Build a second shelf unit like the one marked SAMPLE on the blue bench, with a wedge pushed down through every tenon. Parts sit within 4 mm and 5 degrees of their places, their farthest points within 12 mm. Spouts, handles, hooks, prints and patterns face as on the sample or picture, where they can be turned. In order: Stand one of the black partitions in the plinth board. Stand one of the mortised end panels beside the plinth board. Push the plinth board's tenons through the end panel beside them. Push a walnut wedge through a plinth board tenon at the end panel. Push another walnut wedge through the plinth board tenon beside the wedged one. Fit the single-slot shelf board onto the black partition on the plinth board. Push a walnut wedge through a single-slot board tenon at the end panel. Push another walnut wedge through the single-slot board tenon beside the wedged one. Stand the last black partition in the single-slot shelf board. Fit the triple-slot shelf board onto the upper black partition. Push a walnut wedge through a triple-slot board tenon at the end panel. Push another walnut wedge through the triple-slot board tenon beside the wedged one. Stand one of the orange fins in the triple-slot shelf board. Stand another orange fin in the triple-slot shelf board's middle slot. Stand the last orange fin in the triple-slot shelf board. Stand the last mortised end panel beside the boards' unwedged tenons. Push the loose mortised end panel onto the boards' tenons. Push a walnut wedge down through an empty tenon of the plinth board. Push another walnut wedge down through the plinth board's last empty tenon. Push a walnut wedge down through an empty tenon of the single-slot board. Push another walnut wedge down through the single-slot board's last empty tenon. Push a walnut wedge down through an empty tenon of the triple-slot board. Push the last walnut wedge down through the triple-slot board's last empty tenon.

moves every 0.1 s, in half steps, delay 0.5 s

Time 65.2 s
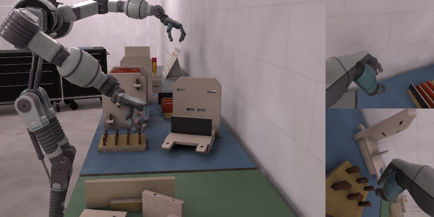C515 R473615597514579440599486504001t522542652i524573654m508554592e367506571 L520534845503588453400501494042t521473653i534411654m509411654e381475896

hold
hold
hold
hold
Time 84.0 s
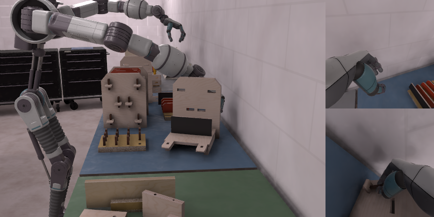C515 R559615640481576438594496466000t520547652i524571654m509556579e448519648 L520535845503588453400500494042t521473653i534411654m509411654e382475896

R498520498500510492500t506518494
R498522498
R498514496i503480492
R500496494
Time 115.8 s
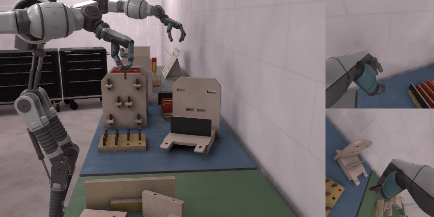C515 R461546596512589456599487501000t521545653i525569655m509556579e326502567 L520534845503588453400500494042t521473653i534411654m509411654e381475897

B498480511
B498475515
B497471517
B497467519
B497464521
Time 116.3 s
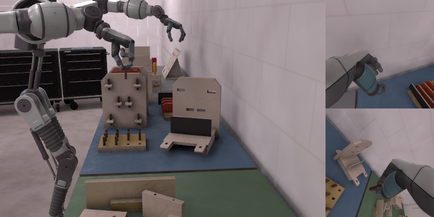C515 R462546596512589456599487502000t521545653i525569655m509556579e327502566 L520535845504588453400500493042t521473653i534411654m509411654e381475896

B498462522
B498461523
Rt503512496 B497461523
B497462523
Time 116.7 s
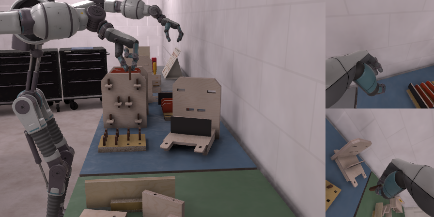C515 R467546592514589456599487505000t521545653i525569655m509556579e334502557 L516534842505588453401501489042t521473653i534411654m509411654e375475888

B497464521
B497466520
B497469518
B498474516
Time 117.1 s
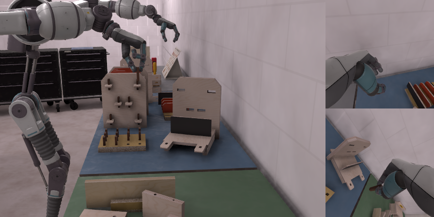C515 R476546585516589457599487511000t521545653i525569655m509556579e345502543 L509534839508588453401501483042t521473653i534411654m509411654e366475876

B499479512
B499484509
B499490506
hold
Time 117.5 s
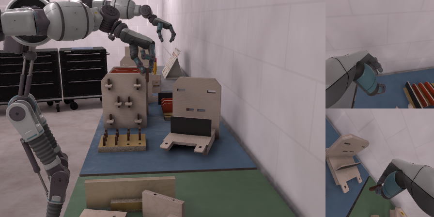C515 R485547580519589458598487517000t522545653i525570655m509556579e357502529 L503534834511588454403501477042t521473653i534411654m509411654e358475863

hold
hold
hold
hold
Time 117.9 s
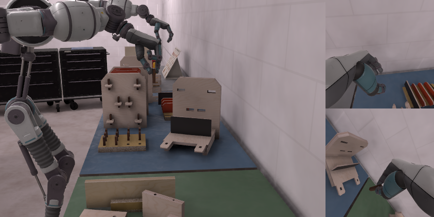C515 R492547576520589459597487521000t522545653i525570655m509556579e365502521 L500534832513588455404501474042t521473653i534411654m509411654e353475855

R500502496
hold
hold
hold
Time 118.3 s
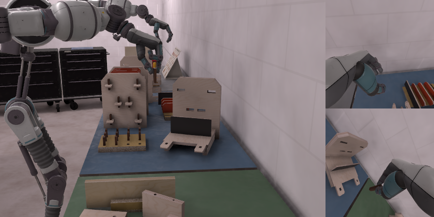C515 R492546577521589459597487521000t522545653i525570655m509556579e366502521 L499534832513588454404501473042t521473653i534411654m509411654e352475854

hold
hold
R511500521500504502500
R522500545498510506500
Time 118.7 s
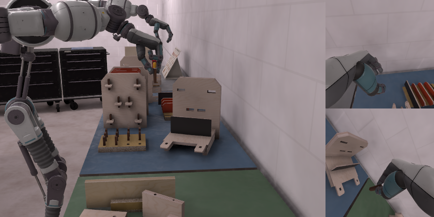C515 R492547576521589459597487521000t522545653i525570655m509556579e366502521 L499534832513588454404501473042t521473653i534411654m509411654e353475854

R538500576498516508500
R547502595497520510500
R553502605495522512500
R553502605495522514500
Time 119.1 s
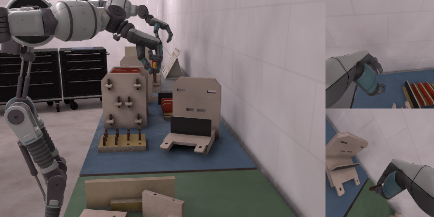C515 R492547577521589459597487521000t522545653i525570655m509556579e366502521 L499534832513588454404500473042t521473653i534411654m509411654e352475854

R551500605495522512500
R549500605495522512500e646484586
R549500603495520512500e635482595
R549498603495520512500e625484601
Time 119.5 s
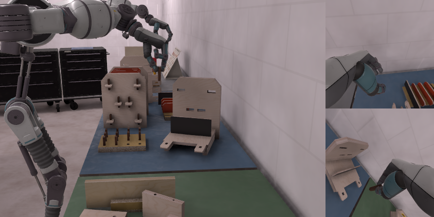C515 R498547589512589457599492512000t522545653i525569655m509556579e387500525 L499534832513588455404501473042t521473653i534411654m509411654e352475854

R549502603497522512500e617490608
R551504603497522510500e606492612
R551498601495520510500
R547500597495520510500
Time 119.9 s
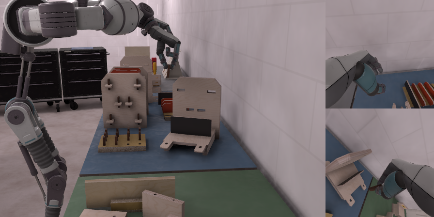C515 R508547610498589454600501497000t522545653i525569655m509556579e418498540 L499534832513588455404500473042t521473653i534411654m509411654e353475854

R540502586497518510500e569490606
R534502572498514508500e551472591
R524498549498510504500e533464566
R514500531500506502500e518472541
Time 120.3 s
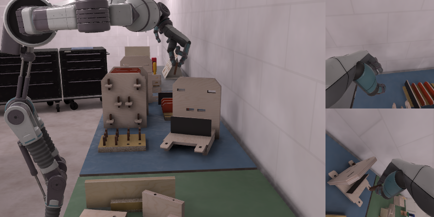C515 R517547630483587454598509481000t522545653i525569655m509556579e442495561 L499535832513588455404500473042t521473653i534411654m509411654e353475854

R505500512
hold
R500500498
hold
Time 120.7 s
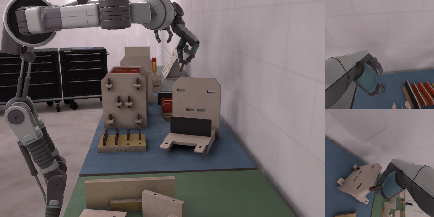C515 R526547648471584454594516469000t522545653i525569655m509556579e457492583 L499535832513588455404500473042t521473653i534411654m509411654e352475854

hold
hold
hold
R500500500e500476504
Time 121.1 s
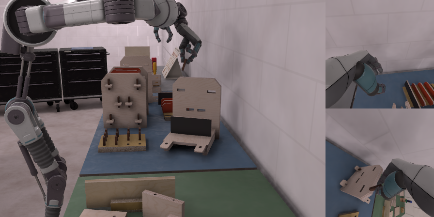C515 R527547652468584455593517466000t522545653i525569655m509556579e460489588 L499534832513588454404501473042t521473653i534411654m509411654e352475854

Re498452508
Re495438510
Re493436512
Re493436514
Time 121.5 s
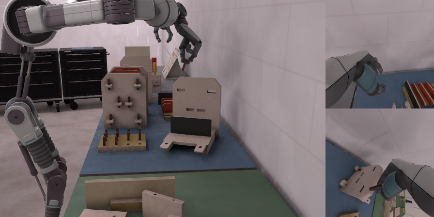C515 R528547652469584455593517466000t522545653i525569655m509556579e460489588 L499534832513588454404500473042t521473653i534411654m509411654e353475854

Re493438518
R500498500500500500500e493440520
Re493440524
Re491436528
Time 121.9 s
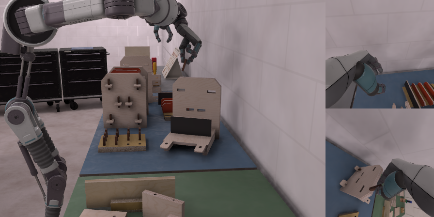C515 R528547652469584455593516466000t522545653i525569655m509556579e459481589 L499534832513588454404501473042t521473653i534411654m509411654e352475854

Re488434529
Re488436533
R500502500e488440535
Re486440537
